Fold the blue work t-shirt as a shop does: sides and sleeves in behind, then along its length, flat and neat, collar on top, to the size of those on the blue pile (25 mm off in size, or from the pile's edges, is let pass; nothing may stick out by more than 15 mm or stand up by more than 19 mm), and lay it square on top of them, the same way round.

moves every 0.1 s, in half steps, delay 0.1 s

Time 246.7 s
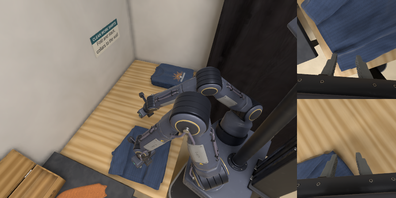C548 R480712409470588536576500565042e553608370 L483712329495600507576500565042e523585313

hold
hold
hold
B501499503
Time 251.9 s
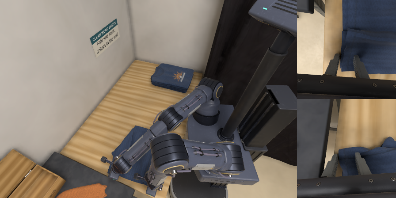C548 R432746330453587515522495597039e518657359 L495746310497599513535489593032e509611298

hold
hold
R504504502500500500497 L502500500498500500497
L502502500
hold
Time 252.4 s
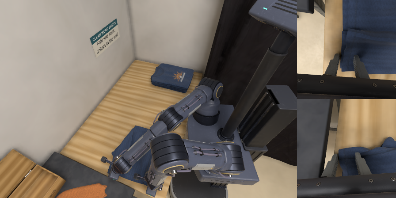C548 R432746330453587515522495597039e518657359 L495746310497599512535489593032e508611298

R504504502500500498500
R504504502500500498497 L500502500500500500497
hold
R504504502500500500497 L500502500498500502497
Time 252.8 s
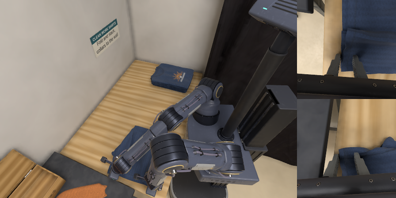C548 R432746330454587515522495597034e518658359 L495746310498599513535489593027e508611298

hold
R502502502500500500497 L502502500498500502497
hold
R502504502498500500497 L500502498498500500497
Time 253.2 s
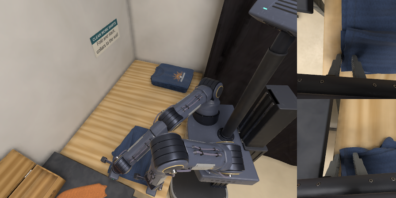C548 R432746330453587516522494597029e518658359 L495746310497599513535489593023e508611299

hold
R504504500500500500497 L502502500500500500497
hold
R504504500500500500497 L502502500500500502497
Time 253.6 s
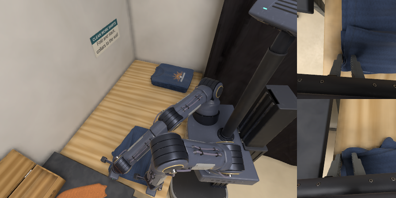C548 R432746330453587516522494597024e518657359 L495746310498599513535489593019e508611299

hold
R502504502498500498497 L502502500498500500497
hold
R502504500498500500497 L500502500498500500497
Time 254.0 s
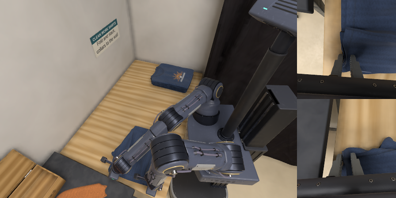C548 R432746330454587516522494597019e518658359 L495746310497599513535489593016e509611298

hold
R504504500500500500497 L502502500500500502497
hold
R504504500498500500497 L502502500498500500497
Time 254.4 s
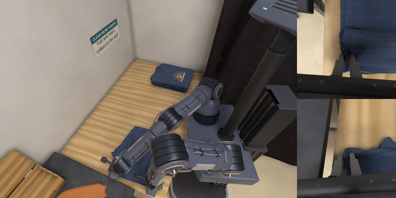C548 R432746330453587516522494597014e518658359 L495746310497599513535489593013e509611298

hold
R504504500498500500497
L502502500500500500497
R504504502500500498497
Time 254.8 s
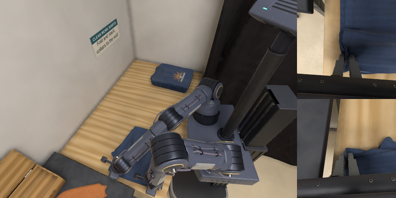C548 R432746330453587515522495597008e518657359 L495746310498599512535489593011e508611299

hold
hold
hold
hold
R504504502500500500507
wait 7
R504504502500500500490
hold
R504496506 L502496504
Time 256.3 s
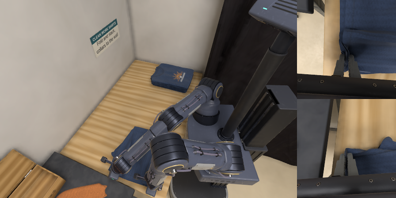C548 R432746330453587515522495597005e518657359 L495746310498599513535489593009e508611299

R503488510 L503486508
R503478516498500500500 L507478515502498500500
R505470518 L509470519502498498495
R504462522498500502500 L510464521504500498500
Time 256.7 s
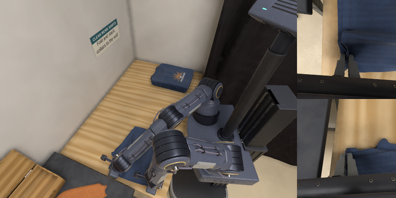C548 R432743332453587515522495597004e518654359 L495743311498599513535488593006e510609300

R506458527498502502500 L510460523504500496500
R504456528498502504500 L510458525504500496500
R504456528496500504500 L510454527504500496500
R504452530 L512454529504500496500
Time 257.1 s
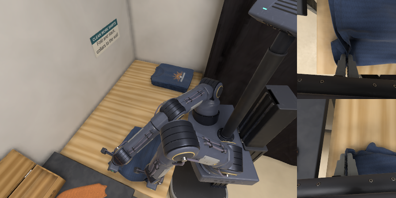C548 R433736336452587514523497597004e519643360 L497736315500599516534485593003e516602303

R505452533498502502500 L512454529504500496500e536468523
R504454530498502502500 L510456529506500496500e535472519
R504458530498502504500 L510456527506500496500
R502462528498502504500 L510462523504500496500
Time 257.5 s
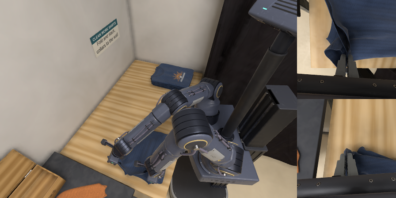C548 R433726342451586512523500597004e521632364 L498727321502598519534481592003e524595308

R504464526498502502500 L510466523504500496500
R502468522498500502500 L510470521
R503474518498500502500 L509474519504500498500
R503482514 L507482515
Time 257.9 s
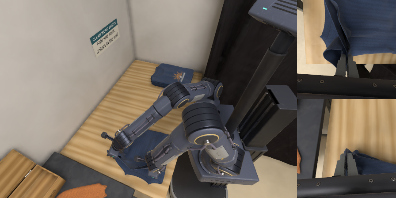C548 R433719348449585511524502597004e523625367 L500719326504597522534477591003e530591309

R501484510 L503486510502500498500
R501492508 L504492506
hold
hold
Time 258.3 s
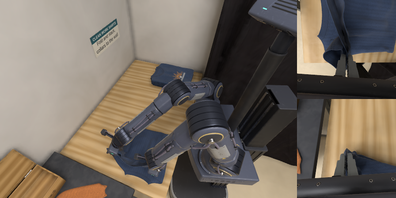C548 R433716350449585511524502597004e524623369 L501717327505597524533476591003e533590309

hold
hold
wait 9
R504490506498502502500 L504490506
R503482514 L505482512502500498500
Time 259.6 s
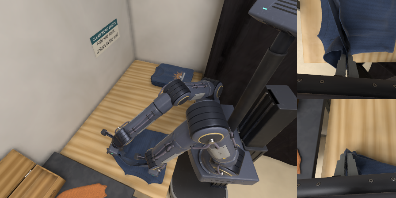C548 R433716350449585511524502597004e524623369 L501717327505597524533476591003e533590309

R502474520498500502500 L509474519504500498500
R502468526498500502500 L508470523504500498500
R503462532496502504500 L512464529504500496500
R505456539496502504500 L513456535506500494500
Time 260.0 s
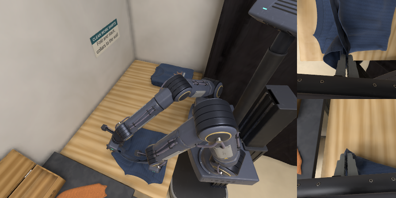C548 R433711354448585510525504597004e525618371 L502711331506596526533473591003e537588309

R504452544496502504500 L515452539508500495500
R504450548496502504500 L517450543508500495500
R506448555496502504500 L518448550508500495500
R507444559496502506500 L520446556508502495500
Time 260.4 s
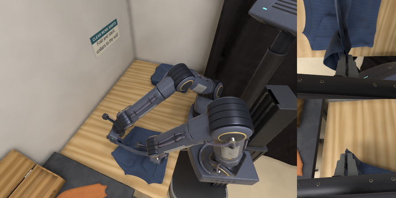C548 R434701363446584508526508596004e528610378 L505702339510595531532467589003e545585307

R507442567496504506500 L523442562508502495500
R508444573494504506500 L525442566507502493500
R508444579494504506500 L526444570505500492500
R510444581492504505500 L528446576503502492500
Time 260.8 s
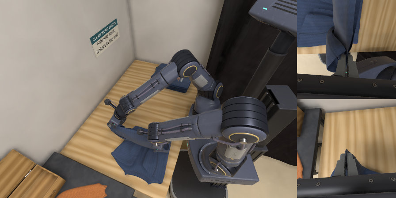C548 R435690377443582506528513595004e532600388 L509690352514592536531462587003e552583305

R511446583492502503500 L530448579503502492500
R515448587490502503500 L530448581503502492500
R519452588490504503500 L531452583503502492500e508496529
R523452588488504505500 L533452585503502492500
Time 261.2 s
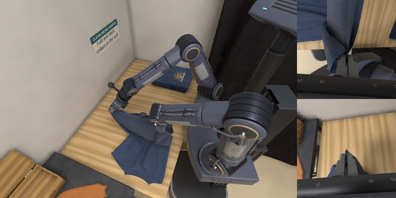C548 R437679394440580502529520593004e537592404 L514679368520591536530459586003e555582307

R527452588490502505500 L533452587503502492500
R531456589490502503500 L531458587502502494500
R531482585490502503500 L531482585502502494500
R529508583490502503500 L531508583502502494500
